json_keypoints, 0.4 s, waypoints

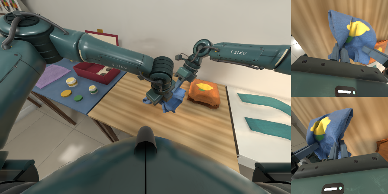R 470 -152 935, -15 36 -92, 64 -67 -37, 9. L 396 -71 936, 28 -13 -95, 61 -74 28, 7. Base. Head 0 49. Camera 107 0 1289, 66 0 -75, 0 -100 0
{"right": {"points": [488.2, -194.9, 1045.0, 461.0, -141.9, 939.8, 479.4, -161.2, 929.3]}, "left": {"points": [362.6, -55.3, 1049.7, 404.7, -80.8, 939.4, 388.1, -60.6, 931.7]}, "base": [0.0, 0.0, 0.000], "head": [0.001, 0.851]}

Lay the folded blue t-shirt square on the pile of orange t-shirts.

{"right": {"points": [488.2, -195.5, 1047.1, 463.2, -143.7, 941.1, 478.6, -160.4, 932.1]}, "left": {"points": [364.2, -53.9, 1051.8, 405.9, -79.7, 941.4, 389.5, -59.2, 933.8]}, "base": [0.1, 0.2, 0.000]}
